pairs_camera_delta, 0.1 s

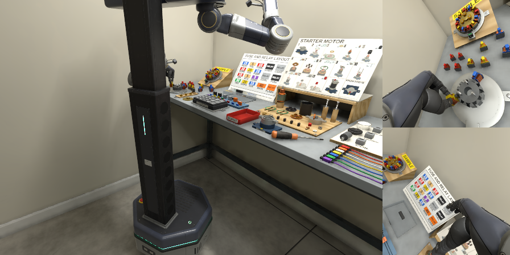R 414 -497 1190, 1 92 40, 50 -35 79, 96, tips 15 -12 123, 21 106 124, 4 106 125, -13 107 122, -28 104 102. L -153 -351 1633, 4 89 46, -38 44 -81, 0, tips 15 -36 124, 16 -54 126, 6 -44 63, -10 -42 56, -22 -41 51. Base. Camera 1267, -1 -91 -40

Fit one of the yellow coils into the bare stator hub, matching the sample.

R: position x=+0 y=+0 z=+0 | L: position x=+0 y=+5 z=+2 rotation rx=+0.1 ry=+0.0 rz=+0.0 grip=+1 thumb thumb_x=+1 thumb_y=-9 thumb_z=-3 index index_x=+2 index_y=+10 index_z=-4 middle middle_x=+0 middle_y=+0 middle_z=+0 ring ring_x=+0 ring_y=+0 ring_z=+0 little little_x=+1 little_y=+0 little_z=+0 | base forward=+0 left=+0 turn_left=+0.0
